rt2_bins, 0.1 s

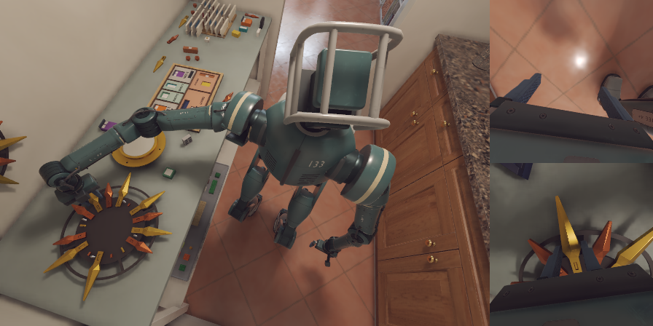R 497 -597 847, 3 -1 -100, -93 37 -3, 36. L 96 375 295, -1 1 -100, 0 -100 -1, 110. Base. Camera 487 0 1664, -44 -19 -88, -47 88 5

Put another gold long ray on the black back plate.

0 128 128 128 128 128 128 156 128 128 128 128 128 128 0 128 128 128
